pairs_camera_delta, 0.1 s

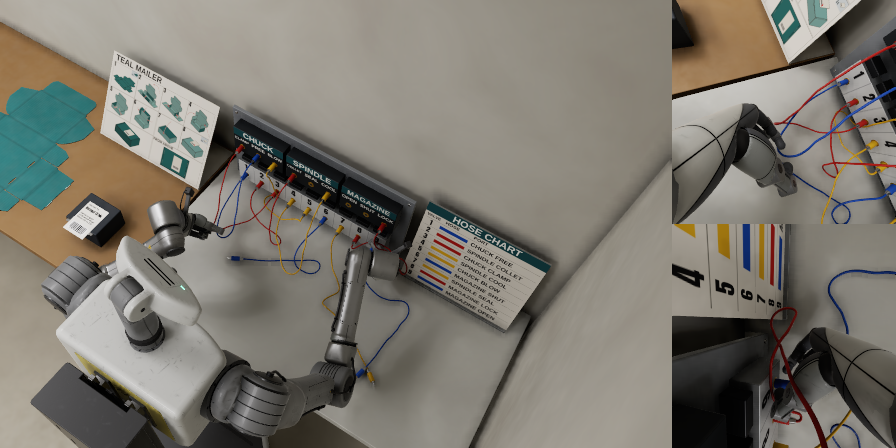R 117 78 1915, -28 -53 80, 29 75 59, 13, tips 16 29 123, 18 70 124, 7 47 80, -11 44 71. L -340 19 1845, 79 30 53, 54 8 -84, 12, tips 16 -31 122, 18 -71 123, 7 -47 80, -11 -44 71. Base. Camera 1715, 8 -54 -84

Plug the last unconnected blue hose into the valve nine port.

R: position x=+4 y=+22 z=-29 rotation rx=-0.2 ry=+0.7 rz=-2.0 grip=+1 thumb thumb_x=+0 thumb_y=+0 thumb_z=+0 index index_x=+0 index_y=-1 index_z=+0 middle middle_x=+0 middle_y=+0 middle_z=+1 ring ring_x=+0 ring_y=+0 ring_z=+0 | L: position x=+0 y=+0 z=+0 rotation rx=+0.1 ry=+0.0 rz=+0.0 thumb thumb_x=+0 thumb_y=+0 thumb_z=+0 index index_x=-1 index_y=+0 index_z=+0 middle middle_x=+0 middle_y=+0 middle_z=+0 ring ring_x=+0 ring_y=+0 ring_z=+0
